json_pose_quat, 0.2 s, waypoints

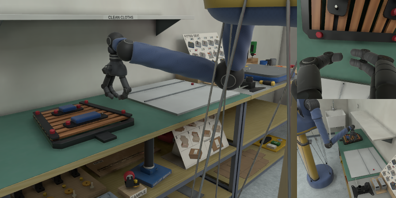R 612 -365 838, 1 1 -100, 94 -34 0, 18, tips 0 -21 159, 15 20 160, -15 19 160. Base. Camera 82 763 1199, 30 -91 -28, -95 -32 0
{"arm": {"position": [0.612, -0.365, 0.838], "rotation": [0.000, -0.819, -0.574, -0.004], "gripper": 0.018, "thumb": [0.000, -0.021, 0.159], "index": [0.015, 0.020, 0.160], "middle": [-0.015, 0.019, 0.160]}, "base": [0.000, 0.000, 0.000]}

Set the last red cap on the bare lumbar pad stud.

{"arm": {"position": [0.593, -0.412, 0.837], "rotation": [0.000, -0.831, -0.556, 0.000], "thumb": [0.000, -0.021, 0.158]}}
